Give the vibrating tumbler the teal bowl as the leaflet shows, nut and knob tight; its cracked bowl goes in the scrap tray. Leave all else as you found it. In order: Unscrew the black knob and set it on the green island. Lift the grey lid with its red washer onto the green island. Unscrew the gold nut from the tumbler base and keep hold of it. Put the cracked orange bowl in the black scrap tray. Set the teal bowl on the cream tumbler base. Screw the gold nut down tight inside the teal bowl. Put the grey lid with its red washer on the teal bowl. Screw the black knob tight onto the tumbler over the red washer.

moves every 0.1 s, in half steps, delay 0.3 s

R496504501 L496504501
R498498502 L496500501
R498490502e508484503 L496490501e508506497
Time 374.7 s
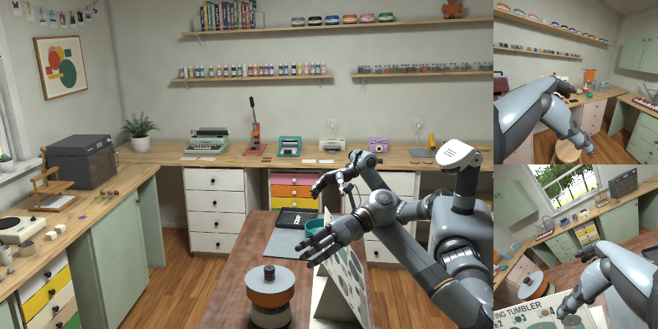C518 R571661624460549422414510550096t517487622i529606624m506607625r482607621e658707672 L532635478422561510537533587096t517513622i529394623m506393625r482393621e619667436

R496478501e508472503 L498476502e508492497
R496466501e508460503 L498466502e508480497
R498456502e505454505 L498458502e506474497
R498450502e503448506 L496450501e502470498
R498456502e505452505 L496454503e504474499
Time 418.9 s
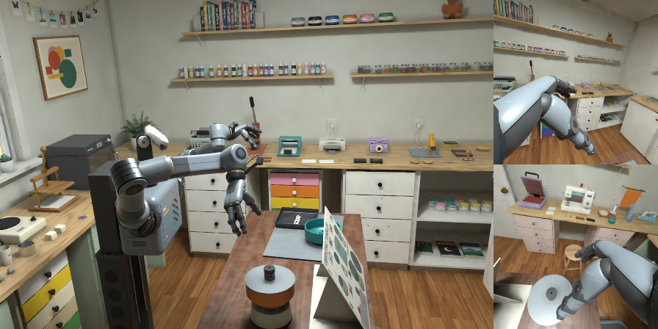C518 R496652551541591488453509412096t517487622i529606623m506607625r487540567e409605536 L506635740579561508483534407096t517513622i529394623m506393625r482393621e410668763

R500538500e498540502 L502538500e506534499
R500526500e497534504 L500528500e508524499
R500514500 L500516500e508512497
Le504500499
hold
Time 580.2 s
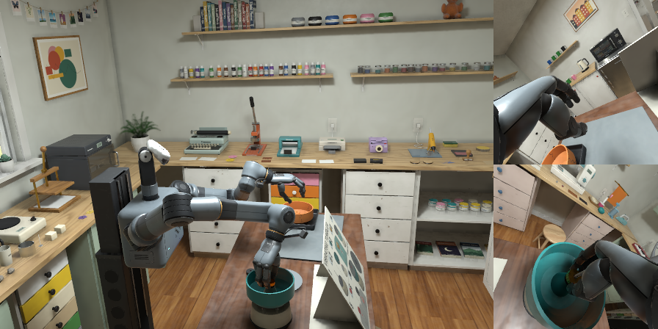C518 R509705547499600500436499423021t515526623i525564625m506562624r486543556e442634540 L544677661545589503411545493044t516483623i526423625m506423625r485423621e474704723

R504494497500498500500t505519495i499489497m500494498
R504496497500494500500t501505499i500497499m500498499
R504496497500482498500t500499500i500501500m500501500
R504498497498466498500t500499500i500501500m500501500
R502502498500436498500t500499500i500502500m500502500
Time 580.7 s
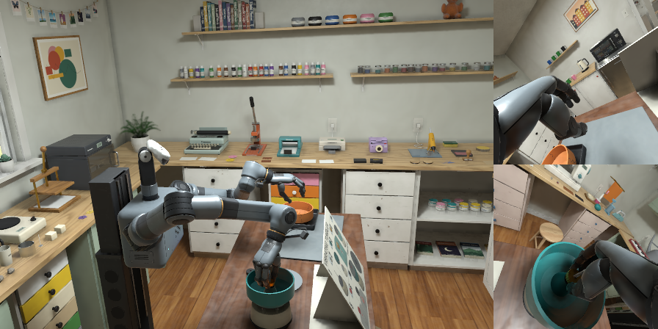C518 R509705547499600500435499424021t515526623i525565625m506562625r486543556e443634542 L544677661545589503411545493044t516483623i526423625m506423625r485423621e474704723

R502504498500408498500t500498500i500502500e443490460
R502504500500394498500t500495500i501506500m500508500r500499502
R500504500500392500500t501495500m500509499r500498506
R500506500500392500500m500506500r500498507
R500504498500394498500t501501500i500501500m500502500r500498506
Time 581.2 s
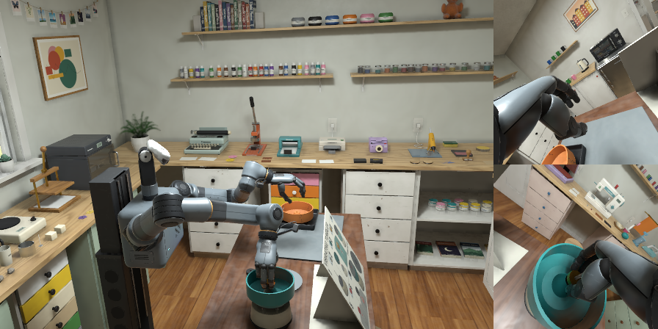C518 R510705547500600500485500401028t515522624i525568625m506566625r486543556e435632536 L544677661545589503411545493044t516483623i526423625m506423625r485423621e474704723

R500504498500394498500m500499500r500499505
R500504500502392498500
R502504500502392500500
R502504498502394498500t500501500
R502504500502402498500
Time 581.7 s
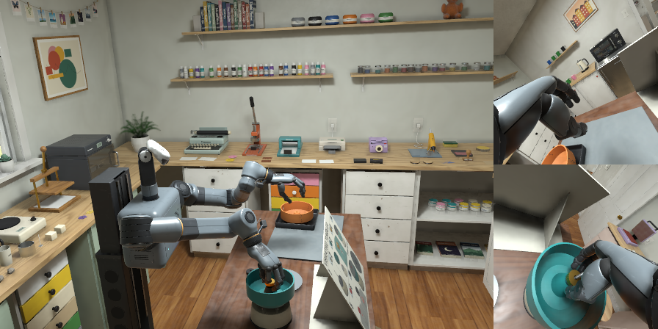C518 R510705547499600500575500434036t516520624i526573625m506573625r487540565e414641520 L544677661545589503411545493044t516483623i526423625m506423625r485423621e474704723

R502502500502410498500
R502502500502414500500
R500502500502414500500
R502500500502412500500e534498503
R502500500502408500500
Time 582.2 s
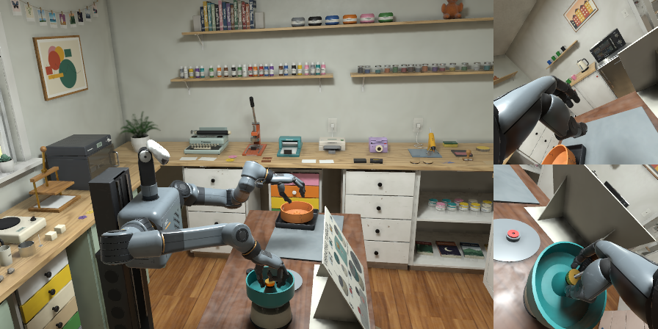C518 R510705547499600499598501519035t516521624i526573625m506573625r487540566e401649514 L544677661545589503411545493044t516483623i526423625m506423625r485423621e474704723

R499502504502400500500r500500501
R501500506502394500500
R501500506502392502500
R501500506502392502500
R499502504502394502500
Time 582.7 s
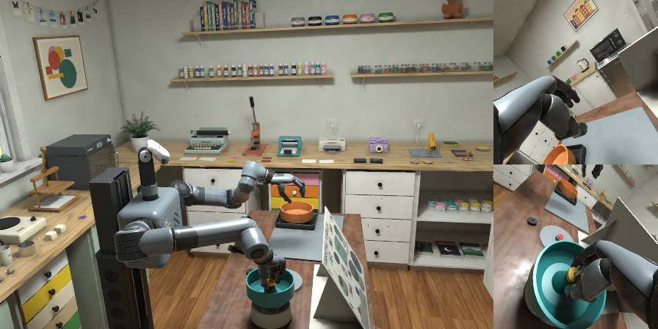C518 R510705547500600499549501587035t516521624i526573625m506573625r487540567e411649515 L544677660545589503411545493044t516483623i526423625m506423625r485423621e474704723

R499502504502408502500
R499502504500426502500e564504537
R498502502500456502500
R498500502
hold
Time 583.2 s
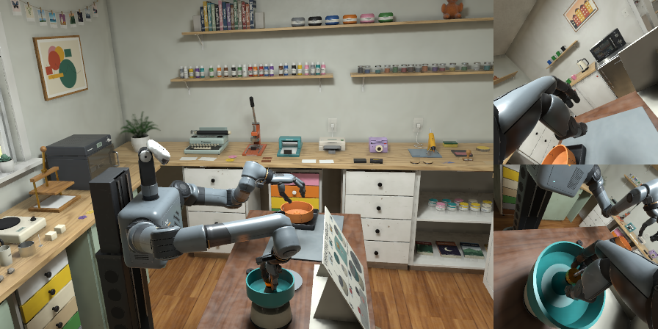C518 R511705548501600500460500592035t516521624i526573625m506573625r487540567e434653523 L544677661545589503411545493044t516483623i526423625m506423625r485423621e474704723

hold
hold
hold
Rt500506500i499494500m500495500
hold
Rt500505500i499494500m500495500
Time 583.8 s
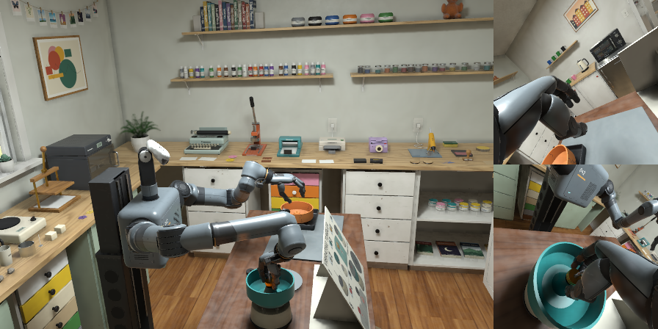C518 R510705548500600500449500586035t516521624i526573625m506573625r487540567e439653526 L544677661545589503411545493044t516483623i526423625m506423625r485423621e474704723

Rt501500500i500498500m500495500
Rm500495500
Rm500495500
Rt500507499i500495499m500499499r500500499
Rt500512497i499493498m500498498r500500497
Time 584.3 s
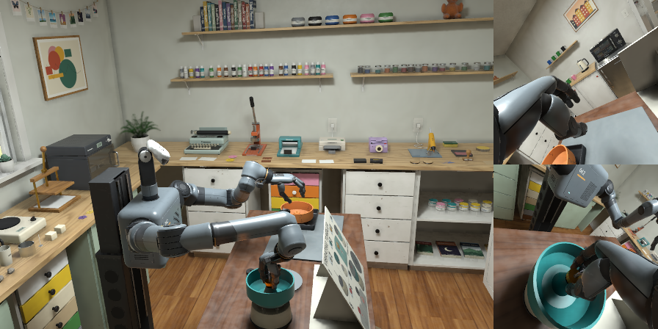C518 R510705548500600500450500586026t516524624i525568625m506567625r487540567e439652526 L544677661545589503411545493044t516483623i526423625m506423625r485423621e474704723

R502502498500512500500t500513497i499493498m500497498
R502502500500536500500i499492498m500496498r500500497
R500502500500564500500r500500497
R500502500500588500500t502511498i499491498m500496499r500500497e426484466
R500502500500602500500t504513497i499491498r500500497
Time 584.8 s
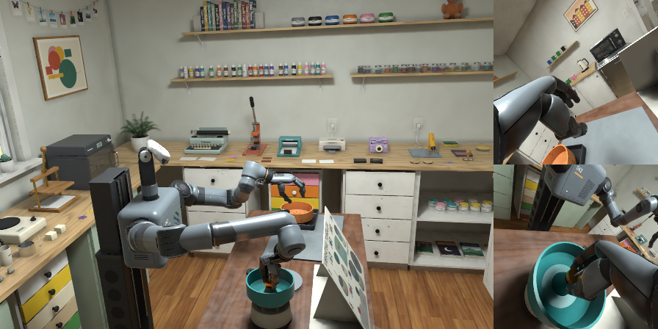C518 R510705548499600500455500590023t516526623i525568625m506565624r487540564e438652526 L544677661545589503411545493044t516483623i526423625m506423625r485423621e474704723

R498502500500606500500t504514497i499490498m500496499r500500497
R498502500500604500500
R500504500502602500500i499490497r500501497e414494482
R500504500500600500500
R500504500500594500500
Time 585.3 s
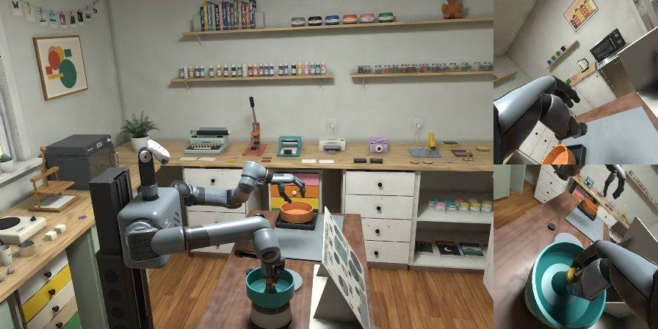C518 R511705547499600499538501592021t515527623i525567625m506563624r487540560e419650517 L544677661545589503411545493044t516483623i526423625m506423625r485423621e474704723

R500504502500592498500t504514496r500501499
R500504502500590498500
R502504502498588498500
R502504502498592500500
R502502502498600500500e533482508
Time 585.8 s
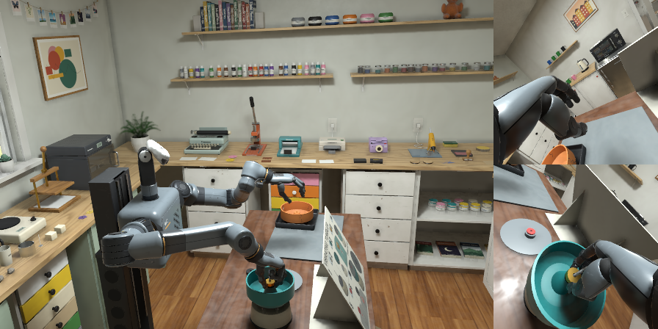C518 R510705547499600500596501529020t515527623i525567625m506562623r487542557e402651513 L544677660545589503411545493044t516483623i526423625m506423625r485423621e474704723

R504502503498604500500
R504502503498604500500
R504502501498606500500t505515497m500499500r500501500
R504500501498608500500e591462542
R504500501498606502500
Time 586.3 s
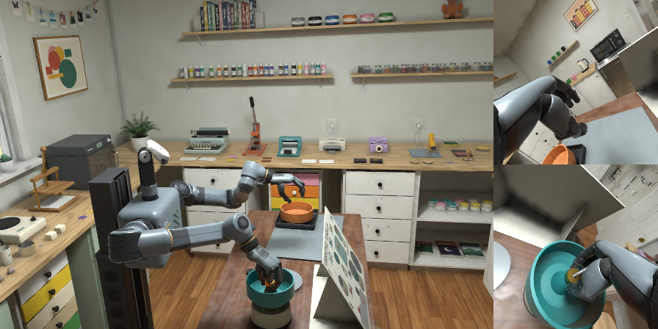C518 R509705547499600501583501444021t515526623i525566625m506561623r487542557e407649515 L543677660545589503411545493044t516483623i526423625m506423625r485423621e474704723

R506500501496606501500
R506502501498606502500e581480557
R506502501498606502500e571466570
R506500501498596502500e558454578
R506500499498582502500e543464568
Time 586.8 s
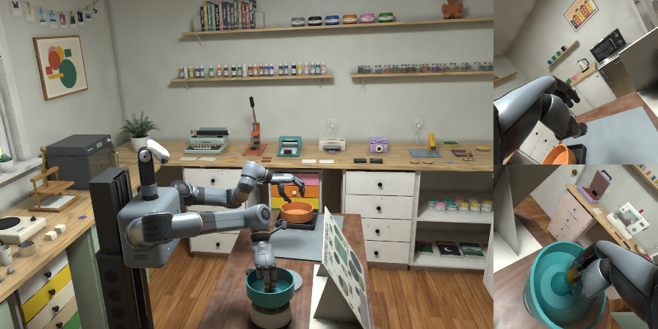C518 R509705547500600501500501400021t515526624i525565625m506562624r486543557e429642525 L543677661545589503411545493044t516483623i526423625m506423625r485423621e474704723

R504500499498556500500t507516496
R504500497500526500500
hold
hold
hold
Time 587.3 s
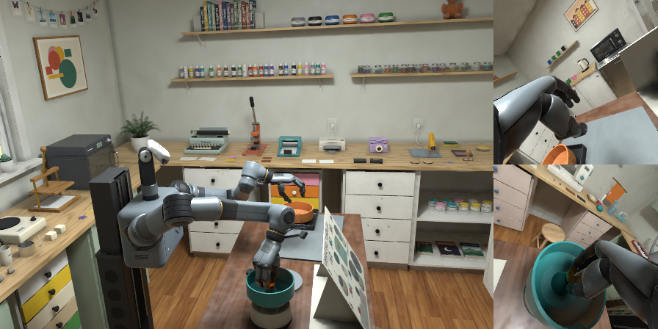C518 R509705548500600500435500424021t516527624i525566625m506563624r486543557e442635540 L544677661545589503411545493044t516483623i526423625m506423625r485423621e474704723

R504500497498498500500t503508498i500495499m500498499
R505500495498494500500t499500500i500499500m500499500
R503500494500482500500t500499500i500501500m500501500
R503502496500466500500t500499500i500502500m500502500
R502502498500434500500t501499500i500503500m500502500e465488477
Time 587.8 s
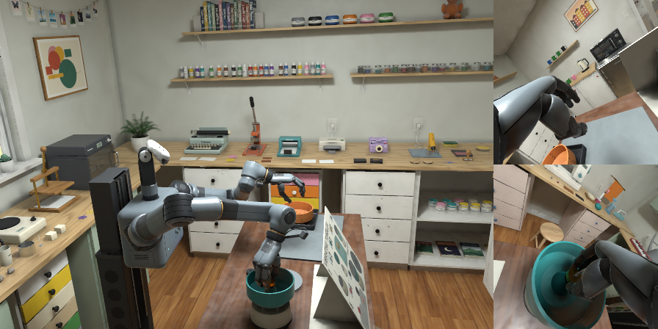C518 R509705548500600500435500424022t516526624i525567625m506563624r486543557e443635541 L544677661545589503411545493044t516483623i526423625m506423625r485423621e474704723

R502502498500408500500t501498500i500503500m500503500
R500502500498394500500t501496500i500504500m500507500r500499504
R500502500498392498500r500499505e421510443
R500504498500392498500r500499505
R500504500500392500500t500500499m500501500r500499505
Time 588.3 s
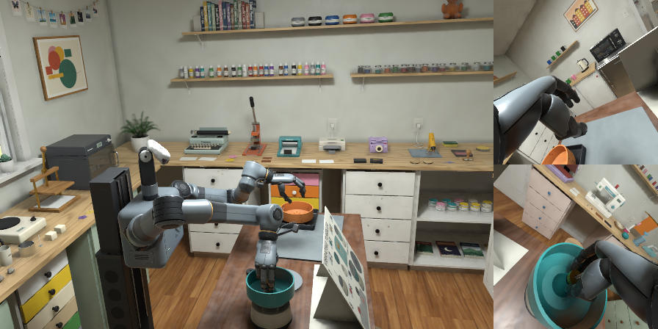C518 R510705547500600500485500401030t516522624i526570625m506567625r486543557e435634535 L544677661545589503411545493044t516483623i526423625m506423625r485423621e474704723

R500504500500392500500t500501500r500499505
R502504500500392500500r500499504
R502504498502392500500
R502504498502394498500
R502502500502402498500
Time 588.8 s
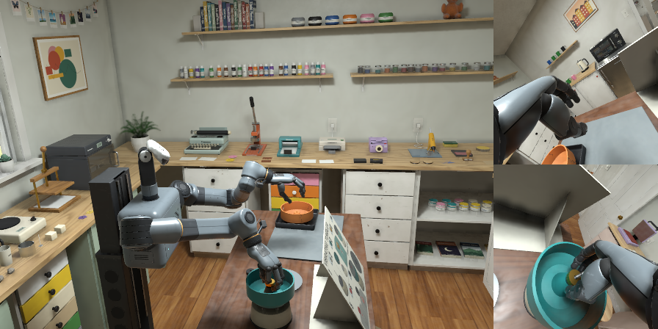C518 R510705547499600500575501434036t517520624i526573625m506573625r487541565e414641520 L544677661545589503411545493044t516483623i526423625m506423625r485423621e474704723

R502502500502410498500
R502502500502412500500
R502502500502414500500
R502502500500412500500
R500500502500406500500e550504503
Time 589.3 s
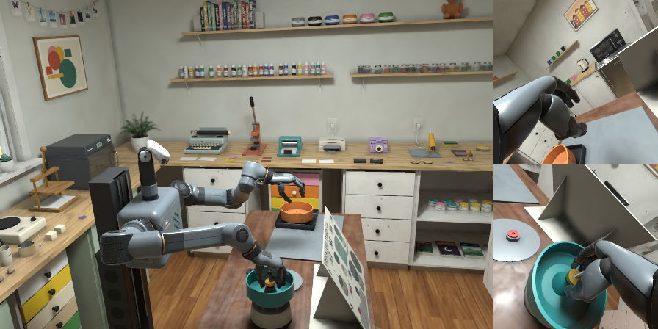C518 R510705547499600500598501519035t517521624i526573625m506573625r487540567e401650514 L544677661545589503411545493044t516483623i526423625m506423625r485423621e474704723

R499498504502398500500
R501502504504394501500
R503500504504392501500
R501502506502392502500
R499500506500392502500e598510539
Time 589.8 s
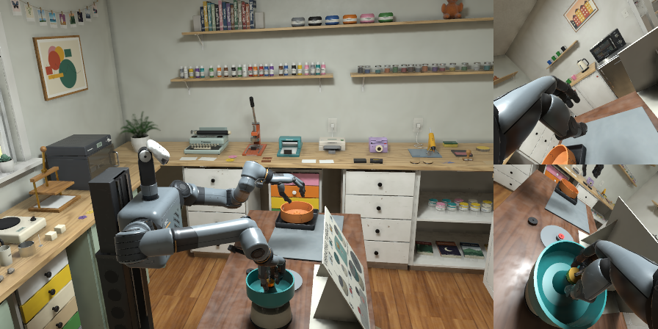C518 R510705547500600498549501587035t517521624i526573625m506573625r487540567e411650515 L544677661545589503411545493044t516483623i526423625m506423625r485423621e474704723

R497502504500406502500
R499502504500426502500
R500502502500458502500
R498502502500484502500
R498502500
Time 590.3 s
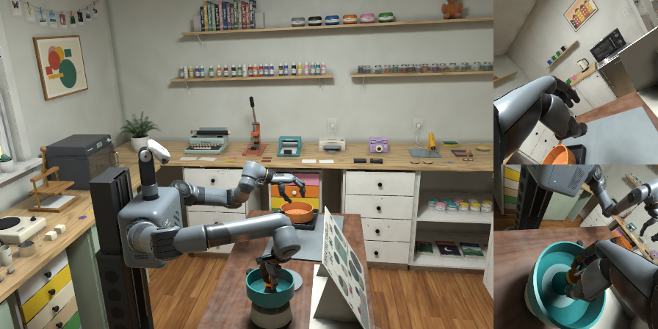C518 R511705548501600499461501592035t517521624i526573625m506573625r487540567e434653523 L544677661545589503411545493044t516483623i526423625m506423625r485423621e474704723

hold
Rt500503500i500497500m500497500
Rt500506500i499494500m500495500
Ri499494500m500495500
Rt500505500i499494500m500495500
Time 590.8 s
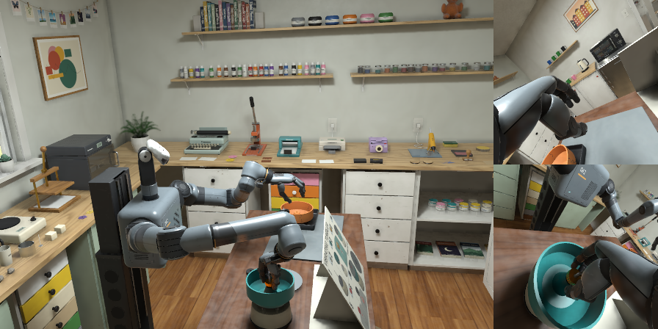C518 R510705548500600499449500586035t517521624i526573625m506573625r487540567e439654525 L544677661545589503411545493044t516483623i526423625m506423625r485423621e474704723

Rt500500499i500498500m500495500
Ri500499499m500495499
Rt501506499i500495499m500498499
Rt501513498i499492498m500497498r500500497
R500502500500502500500
R502502500500524500500m500496498r500500497
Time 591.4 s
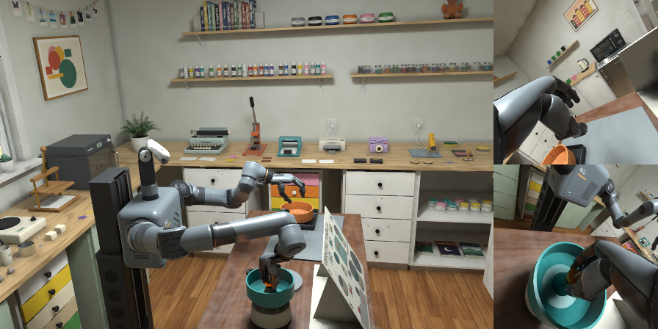C518 R510705548500600499449500586026t517523623i525568625m506565625r487540567e439654525 L544677661545589503411545493044t516483623i526423625m506423625r485423621e474704723

R502502500500552500500r500500497e462484483
R500502500500578500500r500500497
R502502500500594500500t501512497i499492498r500500497
R502502500502604500500t502513497m500495499r500500497
R502504498502606498500t502514497i499491498e403486473
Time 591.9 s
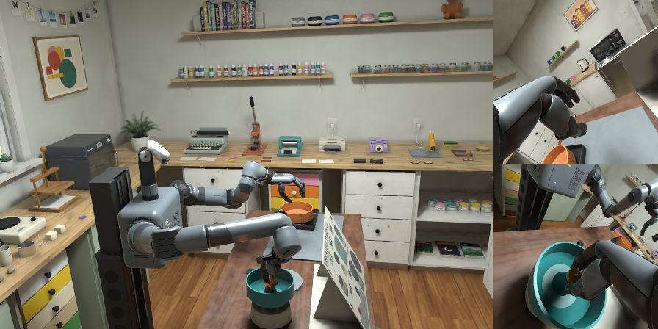C518 R510705547499600499473501596024t516526624i525567625m506566624r487540562e435653523 L544677661545589503411545493044t516483623i526423625m506423625r485423621e474704723

R502504498500604500500t502516496i499490497m500494498r500501498
R502504498500602500500r500501498
R502506498500598500500
R502506498500592500500r500501499
R504504499500590498500
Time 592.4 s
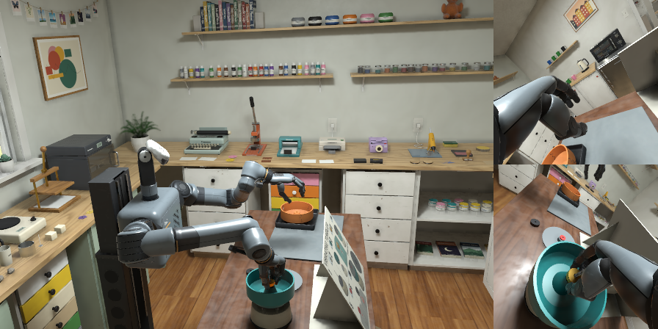C518 R510705547498600499562502578023t516526624i525567625m506565624r487541558e412650515 L543677661545589503411545493044t516483623i526423625m506423625r485423621e474704723

R504504499500590498500
R503504496500590500500
R503504496498596500500
R503504496498604500500e549478513
R503504496498606500500
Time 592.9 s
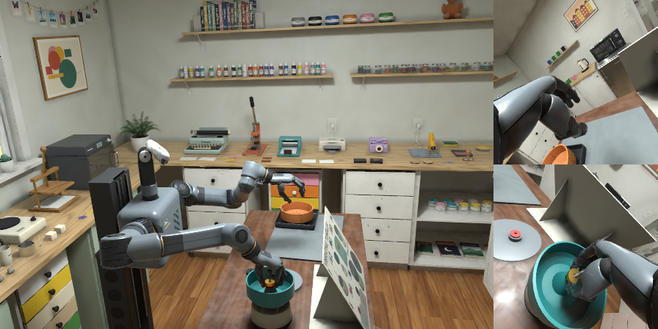C518 R510705547499600501600501506023t516525624i525566625m506565624r487542557e400652513 L543677661545589503411545493044t516483623i526423625m506423625r485423621e474704723

R503502496498606502500
R503502496498608502500
R503502496498608502500e591468544
R500502498498606502500
R500502498498608502500t504517496i499493499m500496499r500501499
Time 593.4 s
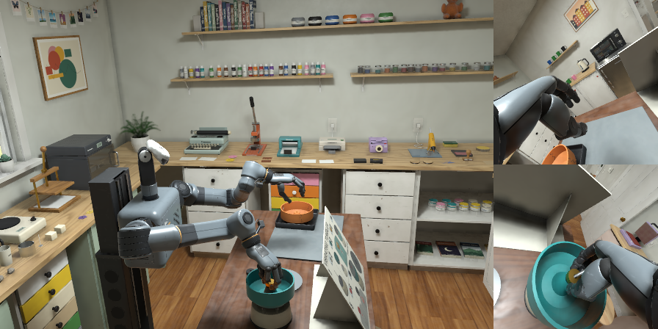C518 R510705548500600501563501423023t516525624i525566625m506565624r487542557e413648516 L544677661545589503411545493044t516483623i526423625m506423625r485423621e474704723

R500502498500606502500e575474558
R500502500499604504500e565456573
R500502502499590504500e550452577
R500500502500570502500e535462567
R500500500500540502500
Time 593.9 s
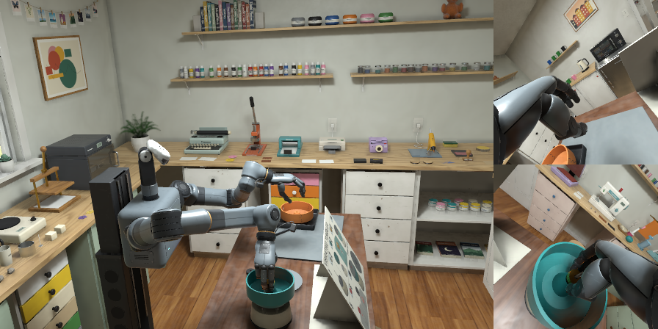C518 R510705547501600500472501404023t516525624i525565625m506565624r486543556e435641529 L544677661545589503411545493044t516483623i526423625m506423625r485423621e474704723

R500502500502516502500
hold
R500502500500500500500
Rt502512497i500494498
R500502500500498500500t501504499i500498499m500498499
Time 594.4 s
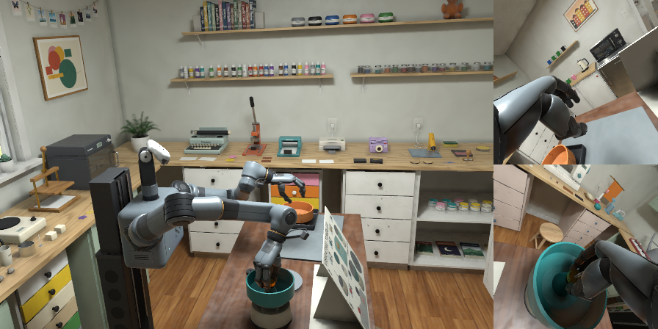C518 R510705547500600500434500425023t516525624i525565625m506565625r486543556e443635542 L544677661545589503411545493044t516483623i526423625m506423625r485423621e474704723

R500502500500494500500t500499500i500501500m500501500
R500500500500482500500t500499500i500501500m500502500e488488498
R500502500500464500500t500499500i500502500m500502500
R500502500500436498500t500498500i500503500m500503500
R500502500500410498500t500495500i501507500m500505500r500499502
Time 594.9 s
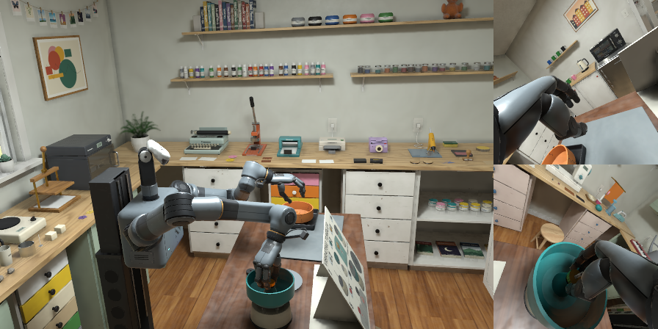C518 R510705547500600500437499423026t516524624i525566625m506566625r486543556e443634541 L544677661545589503411545493044t516483623i526423625m506423625r485423621e474704723

R500502498500396500500m500505500r500499505e428498448
R500504498500390500500t500499500i500503500r500499505
R500504500500390500500r500499505
R502502500500392498500r500499505
R502502500502394498500t500501500r500499505
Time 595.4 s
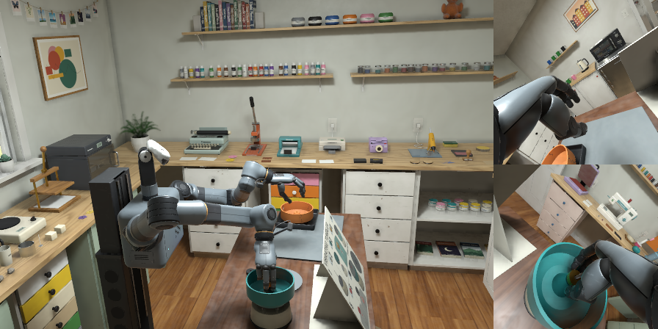C518 R510705547499600500505500400037t516519624i526573625m506572625r487542559e432633533 L544677661545589503411545493044t516483623i526423625m506423625r485423621e474704723

R500504500502392498500
R500504498500392498500
R502504498500394498500
R504502501502402498500
R504502501502408498500
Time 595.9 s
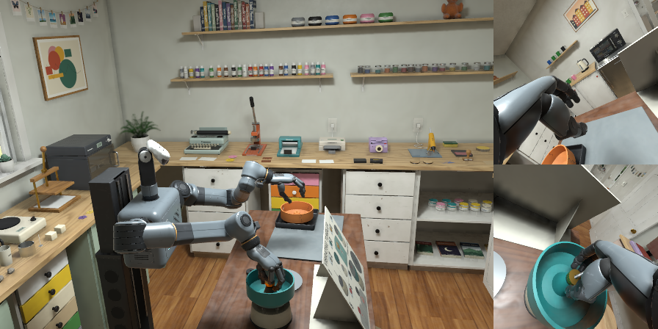C518 R510705547499600500587501451036t516520624i526573625m506573625r487541566e409644517 L544677661545589503411545493044t516483623i526423625m506423625r485423621e474704723

R502502500502414500500
R500502500502414500500
R502500500502412500500e534496503
R502500502502406500500
R501500504502400500500
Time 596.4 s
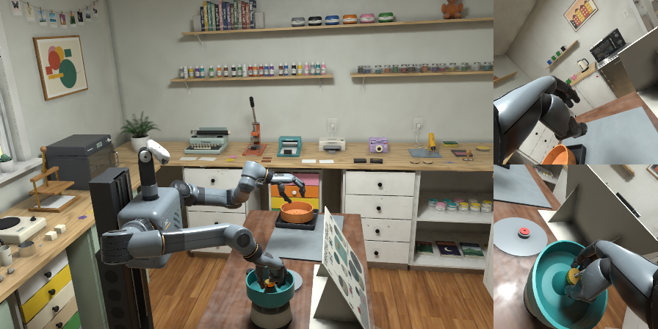C518 R510706547499600499594501535036t516520624i526573625m506573625r487541566e401650514 L544677661545589503411545493044t516483623i526423625m506423625r485423621e474704723

R501498504502396500500
R501500504502392500500
R501500506502392500500
R499502504502394502500
R499502504500408502500
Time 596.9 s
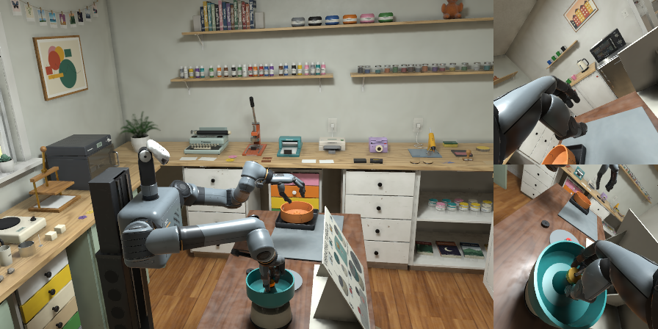C518 R510705547500600499531501595036t516520624i526573625m506573625r487541566e416649516 L544677661545589503411545493044t516483623i526423625m506423625r485423621e474704723

R499502504500426502500e564506537
R500502502500456502500
hold
hold
hold
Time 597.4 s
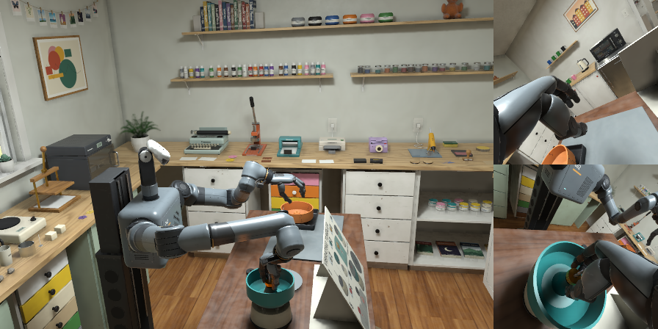C518 R510706548500600500451500587036t516520624i526573625m506573625r487541566e437653525 L544677661545589503411545493044t516483623i526423625m506423625r485423621e474704723

hold
hold
Rt500506500i499493500m500495500
hold
Rt500506500i499493500m500495500
Rt500502500i500497499m500495500
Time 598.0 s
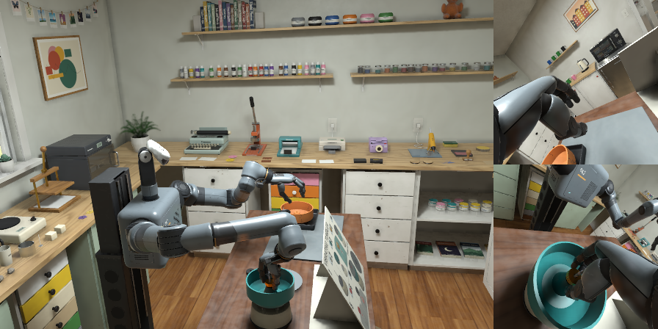C518 R510706548500600500449500586036t516520624i526573625m506573625r487541566e439653526 L544677661545589503411545493044t516483623i526423625m506423625r485423621e474704723

Rt501500500m500495500
Rm500495500
Rm500495500
Rt500504499m500499499
Rt500510498i500496499m500498498r500500499
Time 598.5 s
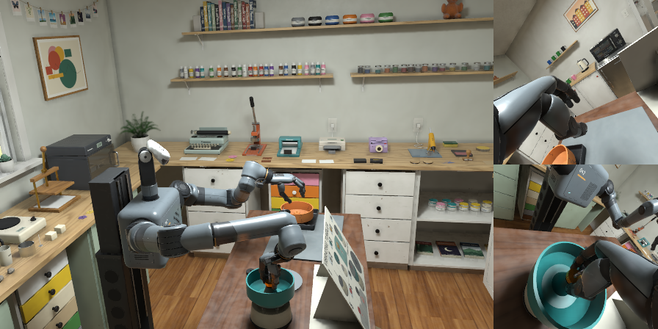C518 R510706548500600500449500586025t516525624i525567625m506565625r487541566e439653526 L544677661545589503411545493044t516483623i526423625m506423625r485423621e474704723

Rt501513497i500494499m500496498r500500497
R500502500500512500500
R500502500500538500500r500500497
R500502500500564500500r500500497
R500502500500588500500i499493498e426484466
R500502500500602500500t502512497m500495498r500500497
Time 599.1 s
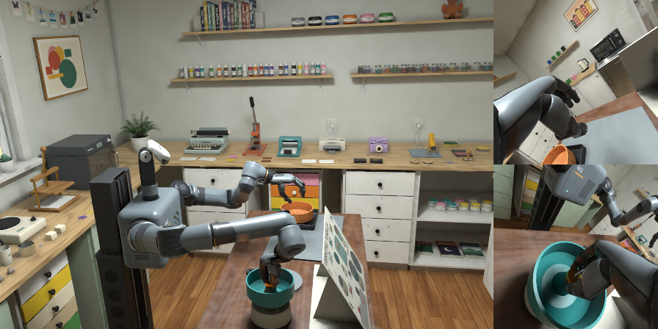C518 R511706548500600500455500590022t516526624i525567625m506563624r487541564e438653526 L544677661545589503411545493044t516483623i526423625m506423625r485423621e474704723

R500502500500606500500t502513497i499492498
R500504498500604500500t502515497i499492498m500494498r500501497
R500504498500602500500e414494482
R500504498500600500500r500501498
R500506500500594500500t502514496r500501498
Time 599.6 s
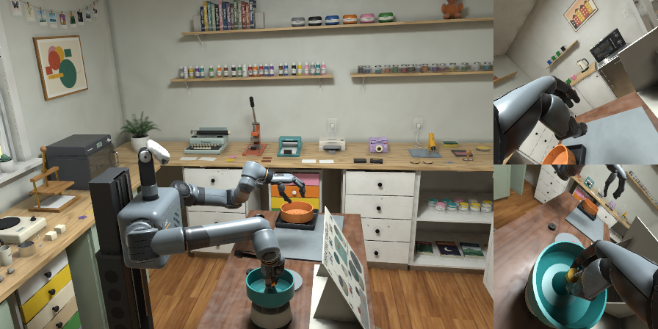C518 R511706547499600499538501592021t516527624i525567625m506563624r487541559e419650517 L544677661545589503411545493044t516483623i526423625m506423625r485423621e474704723

R500506500500592498500
R502504500500590498500
R502504500498588498500
R502504500498592500500
R502504500498600500500e533482508
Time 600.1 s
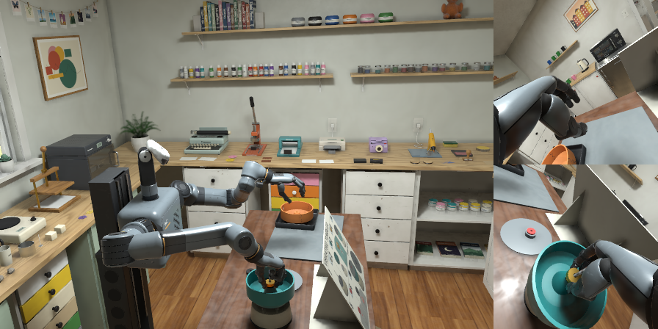C518 R510705547499600500596501529021t516527624i525567625m506562624r486542556e402651513 L544677661545589503411545493044t516483623i526423625m506423625r485423621e474704723

R502504500498604500500
R502502500498606500500
R502502500500606500500
R502502500498608502500t504516496e591462542
R502502500498606502500
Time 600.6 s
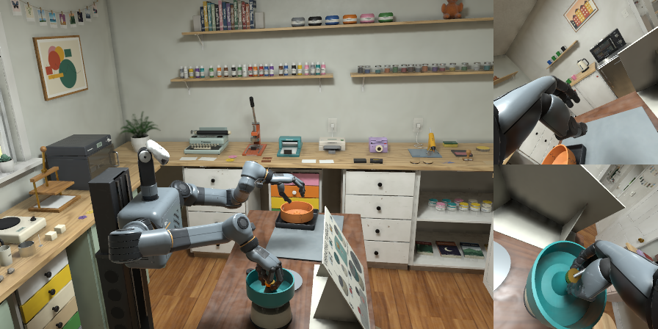C518 R510705547500600501583501444021t515526624i525566625m506562624r486543556e407649515 L543677661545589503411545493044t516483623i526423625m506423625r485423621e474704723

R502500500498606502500
R504502499500606502500e581480555
R504502501499606504500e573464570
R504500501499598504500e560452581
R504500501500582502500e543464568
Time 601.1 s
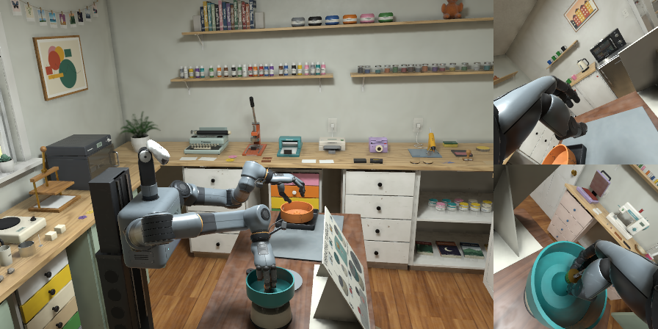C518 R509706547501600501500501400021t515525624i525565625m506562624r486543556e429642525 L544677661545589503411545493044t516483623i526423625m506423625r485423621e474704723

R504500501500556500500
R502500498500526500500
Rt506515497
hold
R502500498500500502500
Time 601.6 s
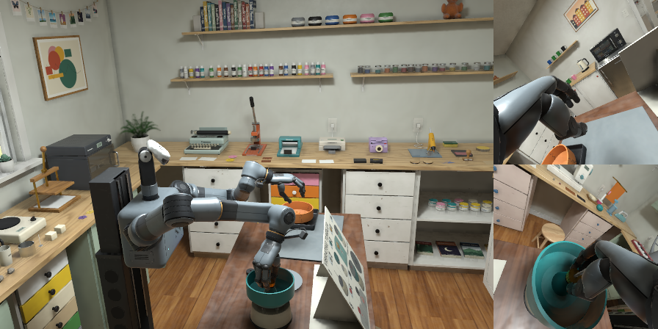C518 R509706547500600500435500424021t515526623i525566625m506562625r486543556e442635540 L544677661545589503411545493044t516483623i526423625m506423625r485423621e474704723

hold
hold
R503500496500498500500t502508498i500496499m500497499
R504500497500494500500t499500500i500499500m500499500
R504500497500482500500t500499500i500501500m500501500
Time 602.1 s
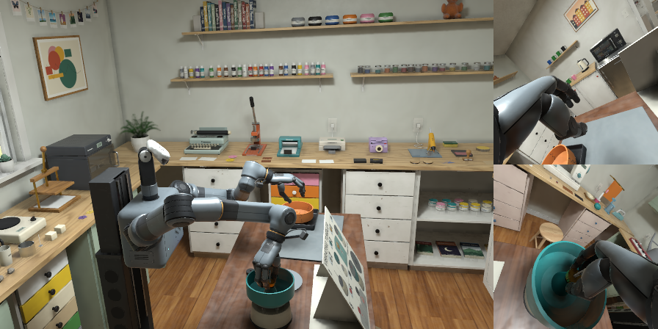C518 R509706547500600499434500425021t517526624i525566625m506562624r486543556e443635541 L544677661545589503411545493044t516483623i526423625m506423625r485423621e474704723

R503502496500464500500t501499500i500502500m500502500
R502502498502434500500t501499500i500503500m500502500e463488477
R502502500500408500500t501498500i500503500m500502500
R500502500500396500500t500495499i500505500m500508499r500499504
R500502500500392500500i500503500m500508499r500498506e421510441
